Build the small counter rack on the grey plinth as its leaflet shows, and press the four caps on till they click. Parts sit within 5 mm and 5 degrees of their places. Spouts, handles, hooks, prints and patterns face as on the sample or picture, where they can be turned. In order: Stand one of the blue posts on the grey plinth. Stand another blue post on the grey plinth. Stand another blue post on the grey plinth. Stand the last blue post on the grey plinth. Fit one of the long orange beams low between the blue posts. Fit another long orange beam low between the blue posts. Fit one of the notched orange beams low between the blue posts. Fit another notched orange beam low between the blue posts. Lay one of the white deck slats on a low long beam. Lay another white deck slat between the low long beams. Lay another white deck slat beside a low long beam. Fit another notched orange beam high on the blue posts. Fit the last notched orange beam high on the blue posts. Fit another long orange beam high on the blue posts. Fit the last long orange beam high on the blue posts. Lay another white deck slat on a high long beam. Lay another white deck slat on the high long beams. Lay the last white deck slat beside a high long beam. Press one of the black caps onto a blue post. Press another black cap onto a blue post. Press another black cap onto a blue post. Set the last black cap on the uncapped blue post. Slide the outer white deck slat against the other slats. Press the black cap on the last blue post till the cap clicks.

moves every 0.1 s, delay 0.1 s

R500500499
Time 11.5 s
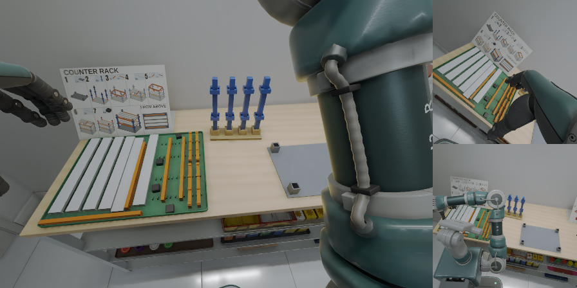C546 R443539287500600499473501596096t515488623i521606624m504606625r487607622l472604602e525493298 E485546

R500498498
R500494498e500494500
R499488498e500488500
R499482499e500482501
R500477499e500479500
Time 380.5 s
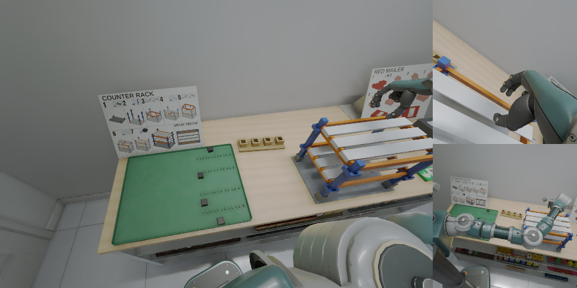C551 R647596365501600499484501599044t515517624i524576626m506576626r490541566l479539559e623557267 E474551

hold
hold
hold
hold
B498497502
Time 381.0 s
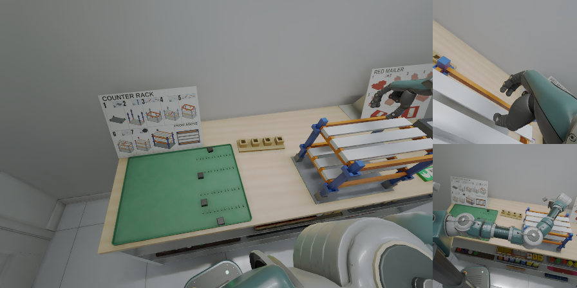C551 R647595365501600499484501599044t515517624i524576626m506576626r490541566l479539559e623557266 E474551

B496491505
B492484509
B490477512
B487472515
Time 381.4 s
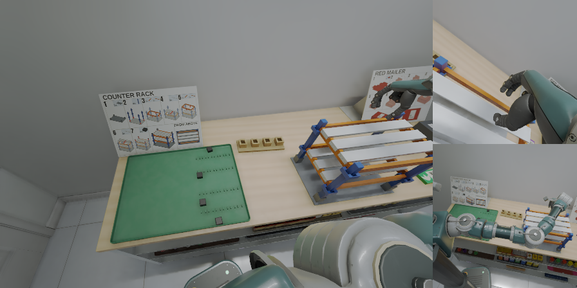C551 R648595365501600499484501599044t515517624i524576626m506576626r490541566l479539559e624557267 E474551

B485467517
B482463519
B481459521
B480458523
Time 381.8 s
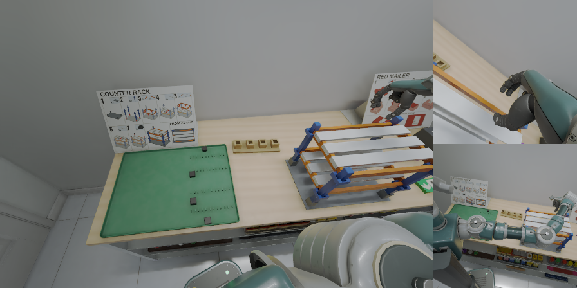C551 R647595365501600499484501599044t515517624i524576626m506576626r490541566l479539559e624557267 E474551

R499499499 B480457524
B480457523
B481458522
B482460521
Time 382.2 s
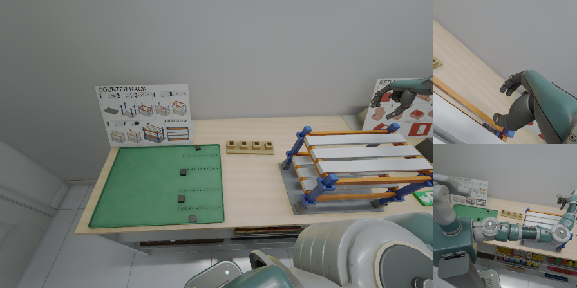C551 R647595365501600499484501599044t515517624i524576626m506576626r490541566l479539559e623557267 E474551

B484464520
B485468518
B487473515
B490478512
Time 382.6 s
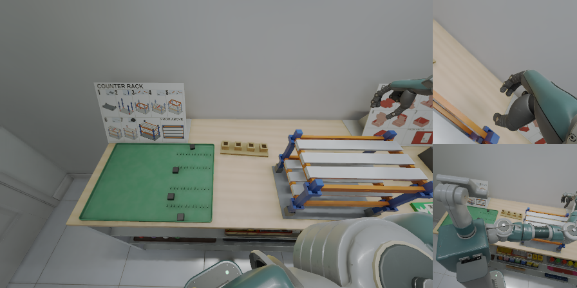C551 R647595365501600499484501599044t515517624i524576626m506576626r490541566l479539559e621557266 E474551

B493485508
B496492504
hold
hold
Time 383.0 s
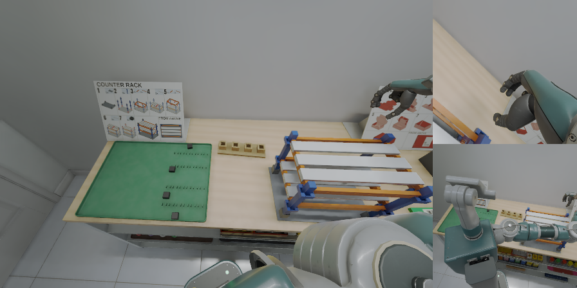C551 R646595365501600499484501599044t515517624i524576626m506576626r490541566l479539559e622557266 E474551

hold
hold
hold
hold
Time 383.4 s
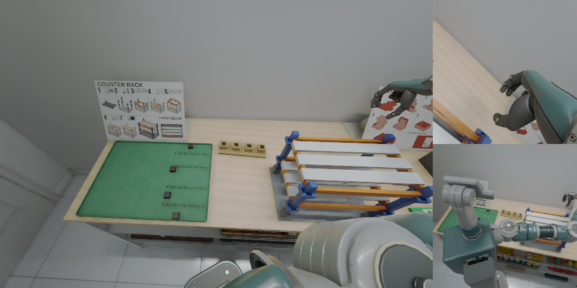C551 R647595365501600499484501599044t515517624i524576626m506576626r490541566l479539559e623557266 E474551

hold
hold
E499500
E485505
E462514
